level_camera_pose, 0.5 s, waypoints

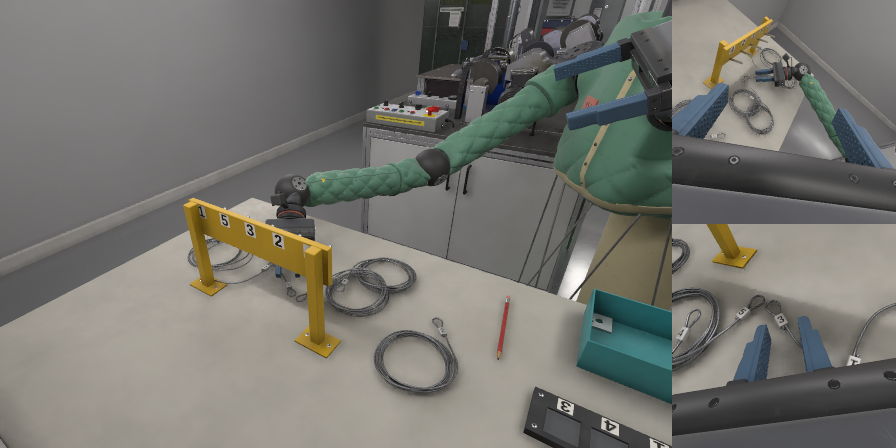R -110 491 657, 0 50 -87, -100 0 -1, 30. L 300 98 502, -85 39 36, 24 -32 92, 110. Camera 512, -1 50 87, 100 1 0
R472623414500550413400500499030 L575524376415539536524468592110

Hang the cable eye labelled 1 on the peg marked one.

R465611423476558422405502530030
